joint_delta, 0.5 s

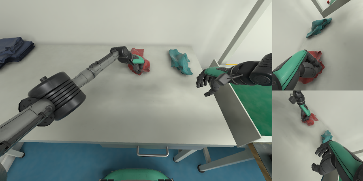R joints 65 86 -73 127 60 -48 35, 443 -280 917, 0 0 -100, 96 26 0, 33, tips 15 23 124, 21 70 126, 4 71 125, -13 71 122, -28 73 109. L joints 68 -1 -57 28 68 -42 -39, 678 -12 796, 12 2 -99, -61 79 -6, 0, tips 14 -45 124, 21 -47 125, 4 -50 126, -12 -47 122, -28 -49 110. Torso joints 266. Base. Head 0 46. Camera 123 0 1313, 62 0 -78, 0 -100 0

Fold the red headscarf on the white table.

R500500500501500500501499t500500500i500501500m500501500r500499500l500500500 L489544486593470476568500t505470484i497515492m501511495r500499500l500499500 B500500500 E500500
